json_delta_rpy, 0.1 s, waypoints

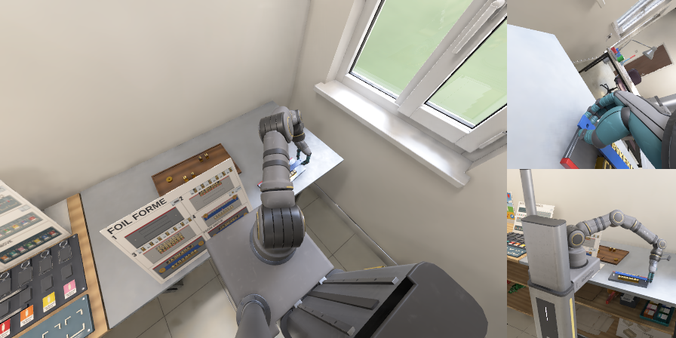R 289 -369 34, -6 16 -99, -99 -10 4, 17, tips 13 24 104, 20 54 106, 5 55 105. Base. Head -34 58. Camera -3 118 766, 44 -30 -84, -57 -82 0

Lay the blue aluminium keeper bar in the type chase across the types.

{"arm": {"position": {"x": -1.1, "y": 4.2, "z": -0.3}, "rotation": {"roll": 0.1, "pitch": -0.3, "yaw": -0.1}, "grip": 0.03, "thumb": {"thumb_x": 2.0, "thumb_y": 17.9, "thumb_z": -6.1}, "index": {"index_x": -1.5, "index_y": -10.8, "index_z": -3.2}, "middle": {"middle_x": -0.3, "middle_y": -8.3, "middle_z": -3.4}}, "base": {"forward": 0.0, "left": -0.9, "turn_left": 0.0}}
